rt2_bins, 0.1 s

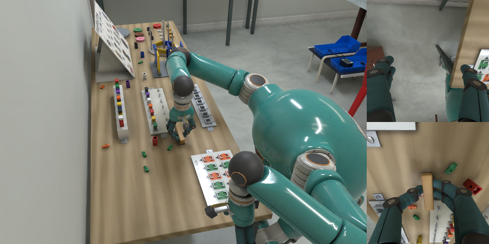R 430 -140 836, 2 -13 -99, 100 6 1, 14, tips 0 -16 146, 12 15 147, -12 16 146. L 388 361 915, -1 0 -100, 0 -100 0, 126, tips 0 75 145, 12 -74 147, -12 -74 147. Base. Camera 608 800 1640, -16 -77 -61, -98 20 0

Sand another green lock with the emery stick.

0 128 128 128 128 128 128 255 128 128 128 128 128 128 128 128 128 128 128 128 128 128 128 0 128 128 128 128 128 128 128 128 128 128 128 128
